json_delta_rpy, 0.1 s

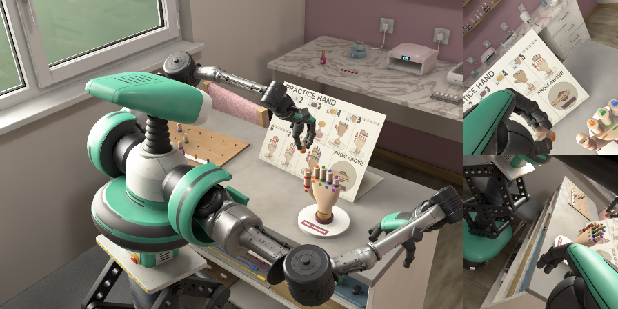R 330 -529 176, 1 0 -100, -6 100 0, 65, tips 15 7 124, 24 87 126, 7 87 125, -10 41 66, -21 39 60. L 486 -105 237, 1 0 -100, -100 3 -1, 10, tips 14 -33 124, 25 -57 126, 6 -59 125, -10 -42 56, -22 -41 51. Base. Camera -523 -998 1037, 54 66 -52, 75 -65 -5

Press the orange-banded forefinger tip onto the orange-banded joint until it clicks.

{"left": {"position": {"x": -2.8, "y": -18.5, "z": 3.5}, "rotation": {"roll": 0.1, "pitch": -0.2, "yaw": 2.7}, "grip": 0.00}}
